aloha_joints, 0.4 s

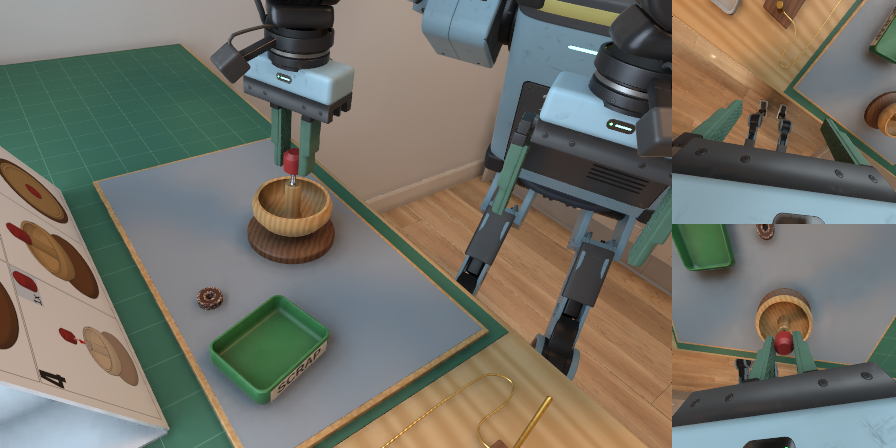R joints -29 126 65 104 107 -87 -133, 501 -309 128, 0 0 -100, -3 -100 0, 25. L joints 136 9 -87 82 -75 97 -106, 502 -10 176, 0 0 -100, 0 -100 0, 110. Torso joints 367. Base. Camera 908 -41 426, -70 -35 -63, -51 86 9
[2.371, 0.157, -1.525, 1.431, -1.310, 1.694, -1.844, 1.00, -0.512, 2.194, 1.135, 1.814, 1.867, -1.511, -2.325, 0.22, 0.367, 0.000, 0.000, 0.000]

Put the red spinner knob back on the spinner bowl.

[2.371, 0.157, -1.525, 1.431, -1.310, 1.694, -1.844, 1.00, -0.528, 2.191, 1.122, 1.824, 1.850, -1.485, -2.321, 0.00, 0.367, 0.000, 0.000, 0.000]
